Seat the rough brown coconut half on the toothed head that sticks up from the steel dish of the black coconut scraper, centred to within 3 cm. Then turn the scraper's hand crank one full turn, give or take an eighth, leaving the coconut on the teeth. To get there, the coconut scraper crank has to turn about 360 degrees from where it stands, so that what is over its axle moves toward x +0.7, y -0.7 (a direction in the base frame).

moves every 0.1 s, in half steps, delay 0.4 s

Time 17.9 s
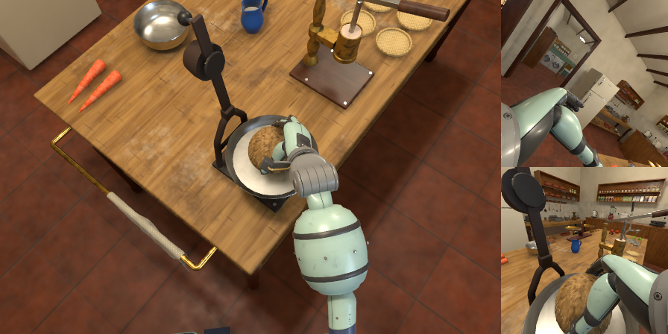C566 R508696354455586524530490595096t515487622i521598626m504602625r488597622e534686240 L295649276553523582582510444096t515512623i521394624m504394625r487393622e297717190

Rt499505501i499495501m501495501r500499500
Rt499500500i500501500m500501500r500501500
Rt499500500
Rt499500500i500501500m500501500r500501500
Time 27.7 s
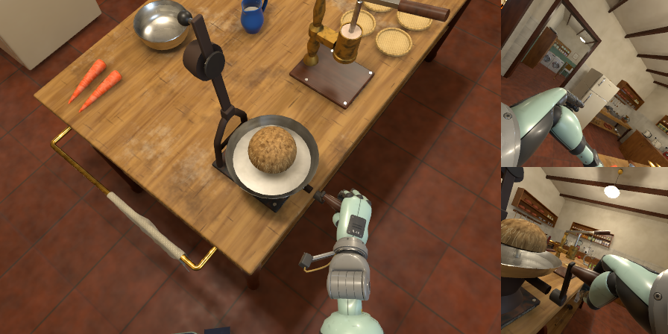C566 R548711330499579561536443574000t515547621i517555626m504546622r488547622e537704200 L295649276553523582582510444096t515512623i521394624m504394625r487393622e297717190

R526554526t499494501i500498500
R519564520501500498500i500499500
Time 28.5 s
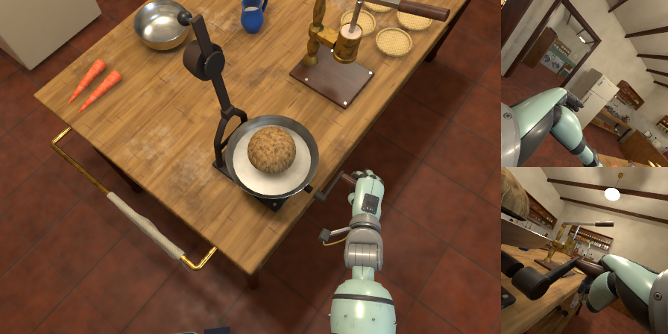C566 R559727344501577564533439572000t515541622i521554626m504550625r488549621e537702213 L295649277553523582582510444096t515512623i521394624m504394625r487393622e297717190

R470548458498502501500t500503501
R466538451498500501500
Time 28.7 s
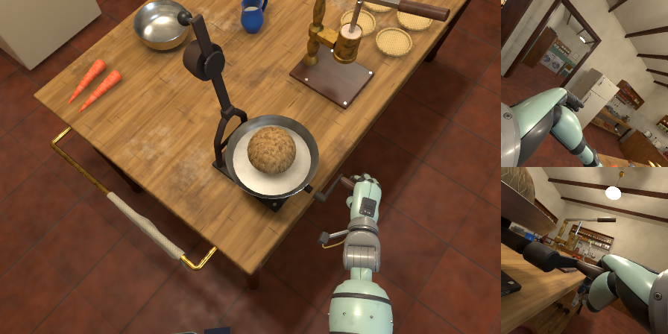C566 R559734343501577564533439572000t515539623i521553626m504550625r488551622e534705212 L295649277553523582582510444096t515512623i521394624m504394625r487393622e297717190

R467528453498500501500t500503501
R470520458497500503500t501505498i499495498m500498499r500498500
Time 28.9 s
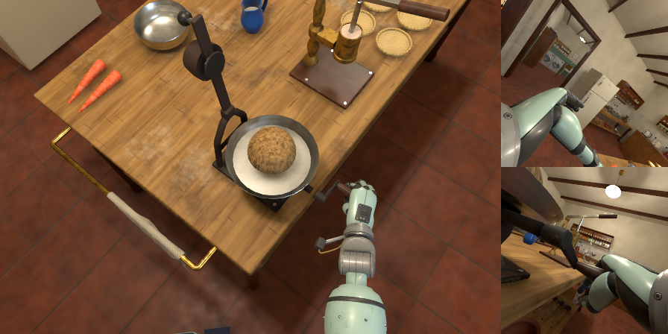C566 R557740341501577564534440572000t515538624i522555627m504550625r488551622e532709210 L295649277553523582582510444096t515512623i521394624m504394625r487393622e297717190

R474512466t502515493i499489495m501495497r500496500
R481504472t503524488i498483493m501492496
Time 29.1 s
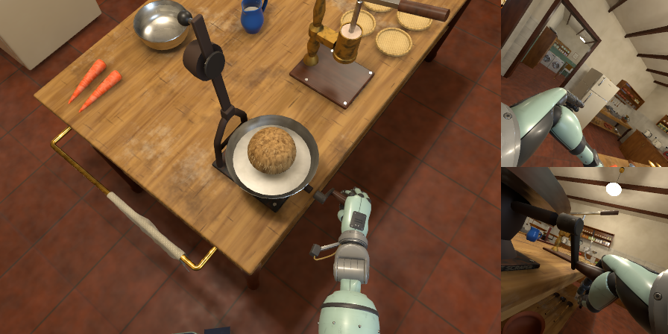C566 R554744337500578562535441573000t515539624i521553626m504550625r488551622e530712206 L295649277553523582582510444096t515512623i521394624m504394625r487393622e297717190

R488502482500502500500t503518492i499487495m501494497
Rt502508497i500493498m500497499
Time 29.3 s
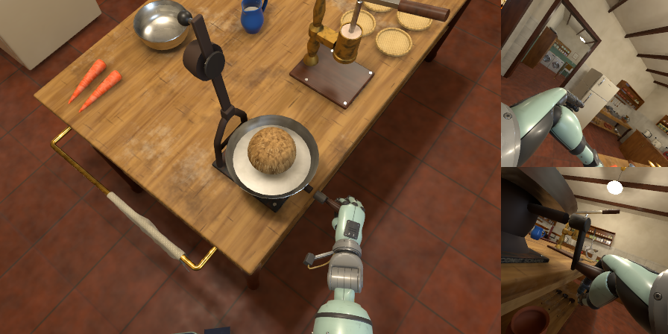C566 R551747333499579561535443574000t515541625i522554626m504551625r488551622e528715202 L295649276553523582582510444096t515512623i521394624m504394625r487393622e297717190

Rt501498500i501498499m499500500
Rt500498500
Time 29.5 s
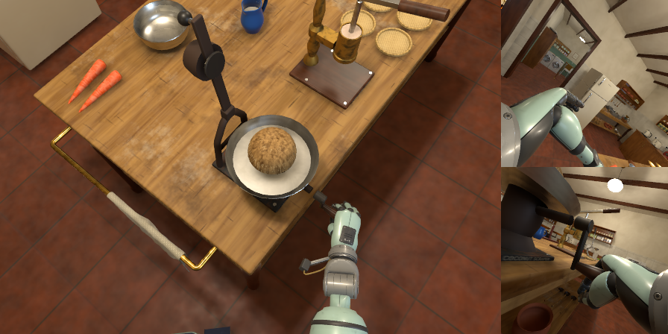C566 R548748330498579561536444575000t515543623i521551625m504549624r488548622e527716200 L295649277553523582582510444096t515512623i521394624m504394625r487393622e297717190

Ri500499500
Rt500496501i500505502m500503501
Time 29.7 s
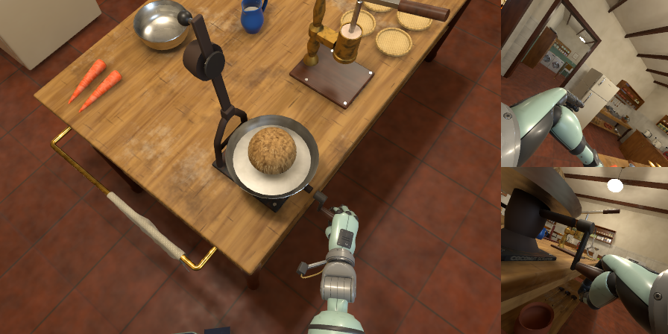C566 R547747329498580560536444575000t515544623i521552625m505549625r488547622e526717199 L295649276553523582582510444096t515512623i521394624m504394625r487393622e297717190

Rt500483504i501519504m500515504r498509503
Rt499462503i501535502m499531505r497525505
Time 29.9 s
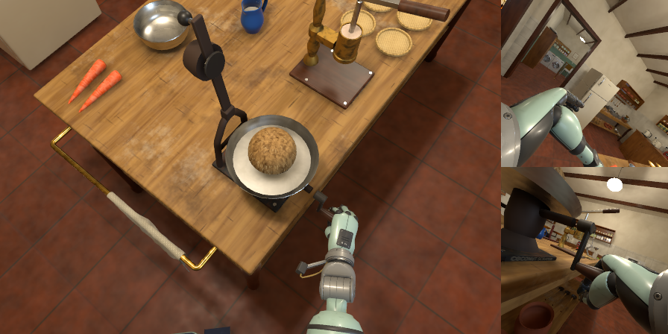C566 R547747329498580561536444574000t515542623i522552625m504549625r488547622e526717199 L295649277553523582582510444096t515512623i521394624m504394625r487393622e297717190

Rt500457500i500539498m500547500r497545503
Rt501466497i498532495m501536498r500542499
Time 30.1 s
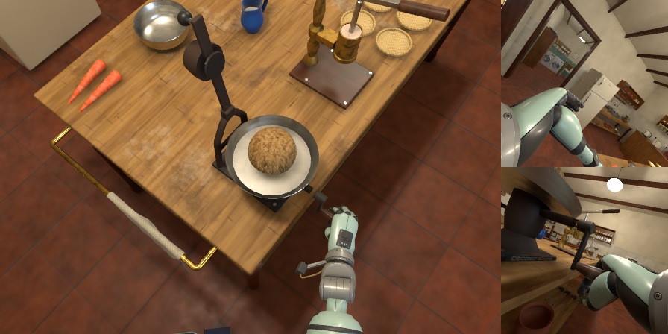C566 R547747329499580561536444574000t515541623i522553626m503549625r488547622e526717199 L295649276553523582582510444096t515512623i521394624m504394625r487393622e297717190

Rt501481496i498518496r502533495
Rt500491498i499511497m501511498r503516496
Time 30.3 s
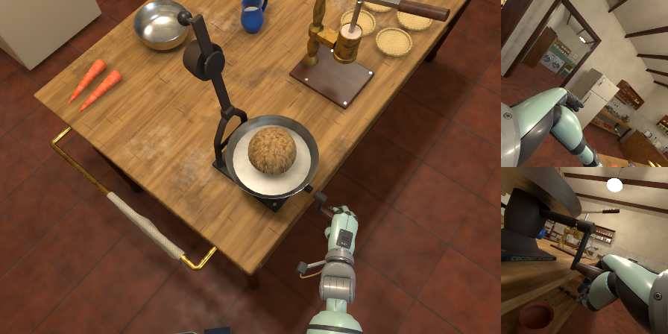C566 R547747329499580561536444574017t515531626i523566629m503559628r487552623e526717199 L295649276553523582582510444096t515512623i521394624m504394625r487393622e297717190

Rm500507498r502508497
hold
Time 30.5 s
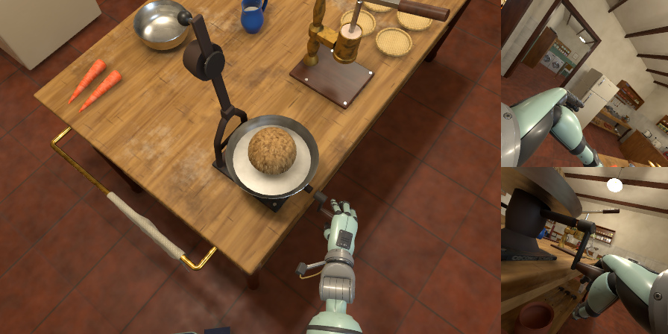C566 R547748329499580561536444574074t515501626i522590628m503589629r485582627e525717199 L295649276553523582582510444096t515512623i521394624m504394625r487393622e297717190

hold
Rr500501500
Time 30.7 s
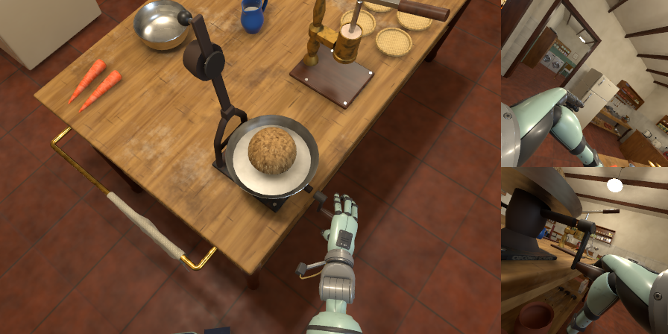C566 R547748329499580561536444574096t515491624i521603625m504600627r486602623e525717199 L295649276553523582582510444096t515512623i521394624m504394625r487393622e297717190

R501494490
R505480476
